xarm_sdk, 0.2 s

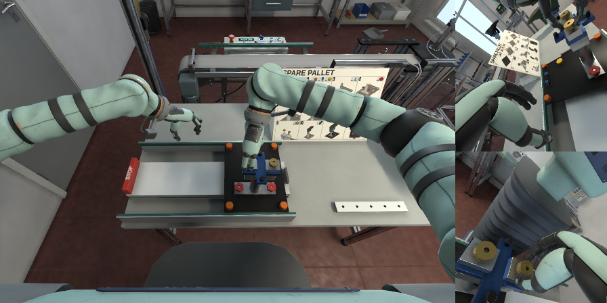R 366 -61 251, 1 0 -100, -93 37 0, 23, tips 13 22 105, 20 58 105, 6 57 105. L 462 121 249, 0 0 -100, -50 87 0, 46, tips 13 -10 105, 20 -68 106, 5 -69 105. Base. Head 0 54. Camera 77 1 719, 57 0 -82, 0 -100 0
right.set_servo_cartesian([366.2, -61.3, 251.3, -179.7, 0.4, -111.9])
right.set_gripper_position(245)
right.move_thumb(12.9, 21.7, 104.7)
right.move_index(19.8, 57.8, 105.1)
right.move_middle(5.7, 57.4, 105.4)
left.set_servo_cartesian([461.9, 121.4, 249.3, 180.0, -0.1, -150.1])
left.set_gripper_position(487)
left.move_thumb(13.1, -9.8, 104.8)
left.move_index(20.0, -68.4, 105.8)
left.move_middle(5.1, -68.8, 105.2)
base.move(0.0, 0.0, 0.0)
head.move(0.1, 54.3)

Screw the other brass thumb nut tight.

right.set_servo_cartesian([366.0, -60.3, 251.5, -180.1, 0.1, -113.2])
right.set_gripper_position(164)
right.move_thumb(12.8, 25.3, 104.7)
right.move_index(19.8, 53.9, 105.1)
right.move_middle(5.7, 52.5, 105.4)
left.set_servo_cartesian([461.7, 121.7, 249.4, 180.0, -0.1, -150.1])
left.set_gripper_position(488)
left.move_thumb(13.0, -9.9, 104.8)
left.move_index(20.0, -68.5, 105.8)
left.move_middle(5.1, -68.9, 105.2)
base.move(0.1, 0.0, 0.0)
